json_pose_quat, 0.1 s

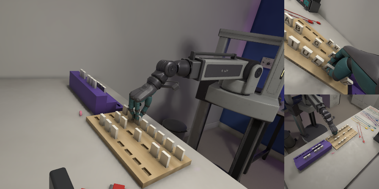R 620 -255 873, 4 -1 -100, 95 -31 4, 6, tips 15 36 121, 24 57 122, 6 58 122, -8 30 76, -18 32 68. Base. Camera 1192 92 1200, -81 -49 -33, -56 81 17
{"arm": {"position": [0.620, -0.255, 0.873], "rotation": [0.017, 0.809, 0.587, 0.013], "gripper": 0.006, "thumb": [0.015, 0.036, 0.121], "index": [0.024, 0.057, 0.122], "middle": [0.006, 0.058, 0.122], "ring": [-0.008, 0.030, 0.076], "little": [-0.018, 0.032, 0.068]}, "base": [0.000, 0.000, 0.000]}

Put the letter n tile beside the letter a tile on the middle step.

{"arm": {"rotation": [0.017, 0.810, 0.586, 0.013], "gripper": 0.000, "thumb": [0.017, 0.052, 0.115], "index": [0.022, 0.047, 0.119], "middle": [0.005, 0.050, 0.119], "ring": [-0.008, 0.029, 0.072], "little": [-0.016, 0.032, 0.064]}}
